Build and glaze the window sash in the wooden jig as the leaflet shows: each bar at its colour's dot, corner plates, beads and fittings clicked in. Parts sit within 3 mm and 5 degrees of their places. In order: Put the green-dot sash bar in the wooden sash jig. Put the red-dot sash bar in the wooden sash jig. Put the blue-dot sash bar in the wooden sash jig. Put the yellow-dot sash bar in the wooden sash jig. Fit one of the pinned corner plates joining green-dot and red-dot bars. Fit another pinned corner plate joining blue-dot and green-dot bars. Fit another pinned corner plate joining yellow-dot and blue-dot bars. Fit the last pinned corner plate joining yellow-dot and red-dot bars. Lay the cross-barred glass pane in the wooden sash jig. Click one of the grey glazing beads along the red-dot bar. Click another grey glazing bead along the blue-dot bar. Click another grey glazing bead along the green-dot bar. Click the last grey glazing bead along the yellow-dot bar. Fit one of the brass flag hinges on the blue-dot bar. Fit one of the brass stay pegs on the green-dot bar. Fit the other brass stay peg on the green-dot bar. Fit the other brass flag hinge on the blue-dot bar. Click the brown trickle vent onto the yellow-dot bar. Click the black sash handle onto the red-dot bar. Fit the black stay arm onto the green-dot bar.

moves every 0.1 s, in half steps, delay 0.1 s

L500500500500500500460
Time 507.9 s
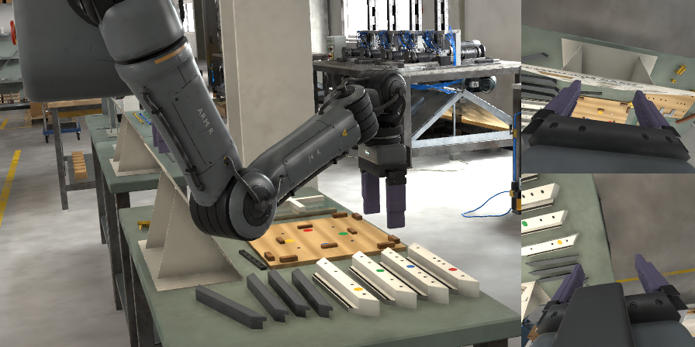C511 R547585573500600500525500403094e487559511 L437571706500600500475500597094e397445675

R508484492501500493500 L510496494500516500460
R517462480506500482500 L524490485500542500460
R528440464507500471500 L535488481500560500460
R537426454510500461500 L538490477500566500467
R543418447512500456500 L540492477500566500500
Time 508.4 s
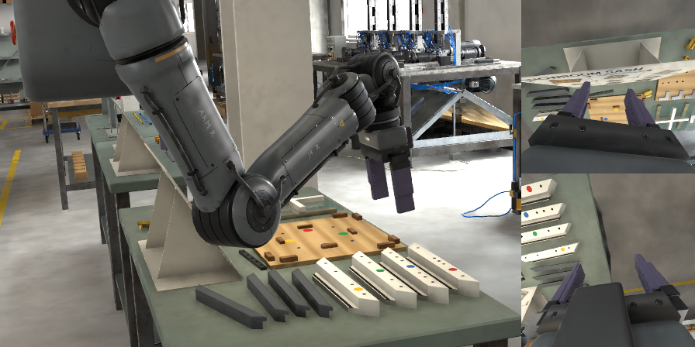C511 R552575567517598504525500403094e489561505 L442569703500600500509500600056e399444675

R544416445512500456500 L540494477500566500500
R546416444511500454500 L538494477500566500500
R548416443512500451500 L538494477500566500500
R547418441514500451500 L540496477500566500500
R545416442514500451500 L540498477500566500500
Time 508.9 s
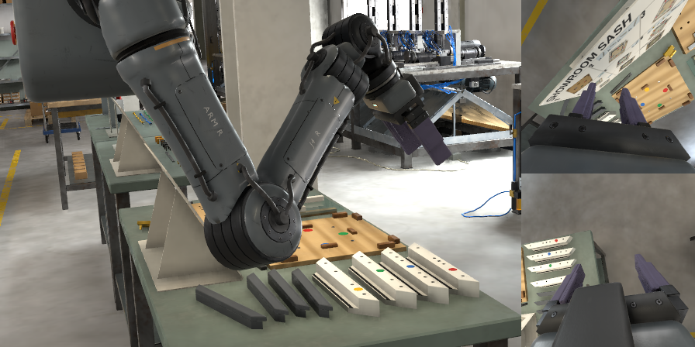C511 R564552551558580515525500403094e494560482 L453567696500600500567500575044e404443677

R545416442512500451500 L538498477500566500500
R546414439514500451500 L538496477500566500500
R536432450512500460500 L532498482500554500500
R520460470507500475500 L521500487500532500500
R512478486505500485500 L513498495500520500500
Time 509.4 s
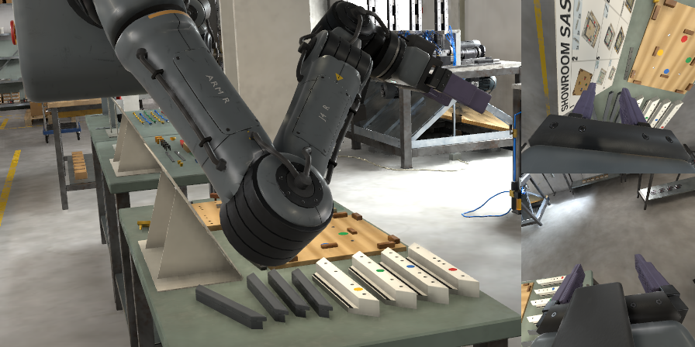C511 R575531537585548522525500403094e502547450 L463567690500600500596500527044e409445679

R510482487503500488500 L511498495500518500500
R510482487502498488500 L508500494500518500500
R510482487502498488500 L510500494500516500500
R506484493503498488500 L509500496500516500500
R509482490503500488500e547372463 L512500493500518500500
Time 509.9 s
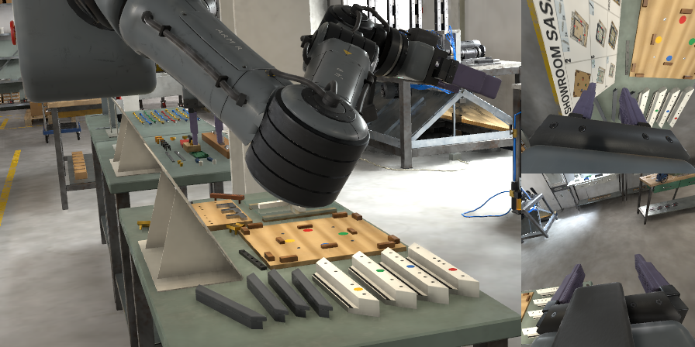C511 R577526534590537524525500403094e510528435 L465566689500600500599500511044e411446680

R508488492503500492500e540392477 L514500492500520500500
R502496495502498495500e531406487 L510498494500522500500
R505496487501500493500e525412498 L513498495500522500500
R504496490502500495500e526424504 L512500493500522500500
R505494491501500493500e527430517 L514500492500524500500
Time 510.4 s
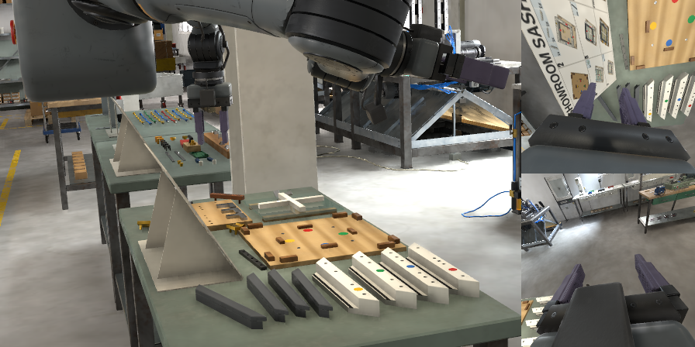C511 R579523531593529524525500403094e521498429 L469567687500600500600500491044e413447681

R505494487500502494500e522438517 L518498490500530500500
R503498488e509468507 L528500484500546500500e522506506
L536498478500560500500e530506509
R500502500 L538500477500566500500e530510509
L541500478500566500500e532510508
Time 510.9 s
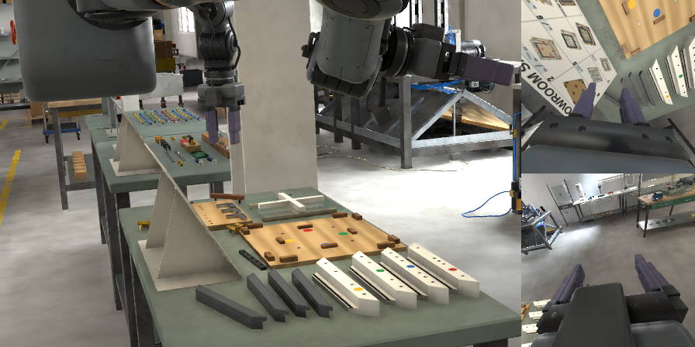C511 R580522529594526524525500403094e524486431 L477566682500600500583500445044e420449683

L541500478500566500500
L541500478500566500500
L538500477500566500500
L538500477500566500500
L538502477500568500500
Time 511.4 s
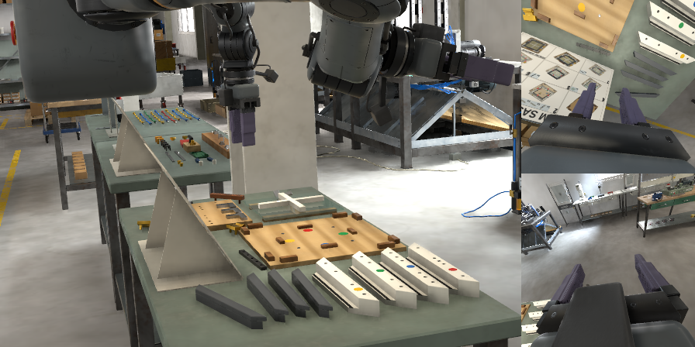C511 R580522529594526524525500403094e524486431 L487566676500600500540501408044e428450684

L540504477499568498500
L540502477499566498500
L538502477500566500500
L539506479500566500500
L537508480500562500500
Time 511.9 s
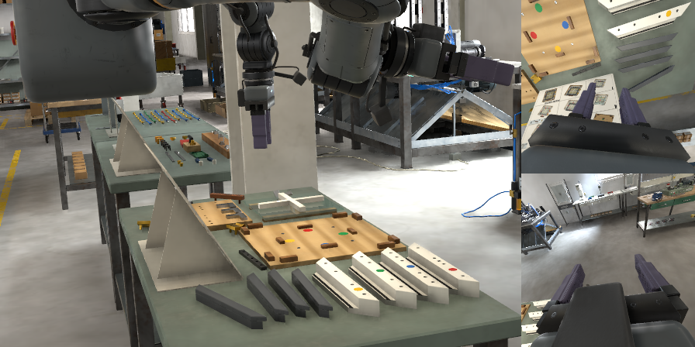C511 R580522529594526524525500403094e524486431 L498567670500600501477501403044e443446681

L533508480500556500500
L526508485500544500500
L512504493500522500500
hold
hold
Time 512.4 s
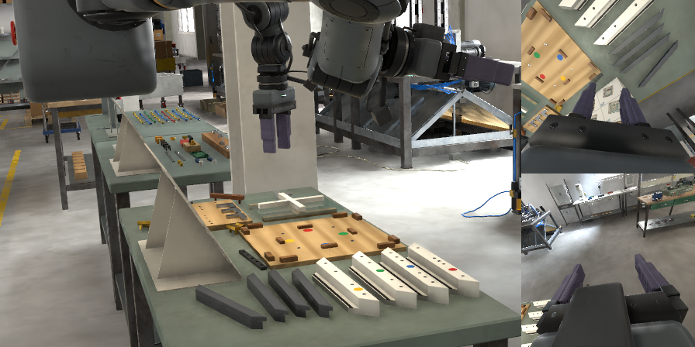C511 R580522529594526524525500403094e524486431 L504569666500600501442501419044e454444677

L500500500
B500501498
B498504491
B496510480
B495517467
